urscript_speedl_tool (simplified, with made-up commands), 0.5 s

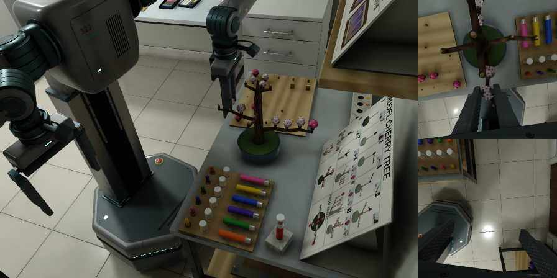R -373 581 464, 0 100 0, -56 0 -83, 128. L -9 671 826, 0 100 0, -37 0 -93, 25. Camera 868, -8 71 70, 99 11 0

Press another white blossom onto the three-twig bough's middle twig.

right: speedl(in_tool([0.000, 0.000, 0.000, 0.00, 0.00, 0.00]), a=5)
right: rq_move(0)
left: speedl(in_tool([-0.001, 0.001, 0.005, 0.00, 0.00, 0.00]), a=5)
left: rq_move(255)
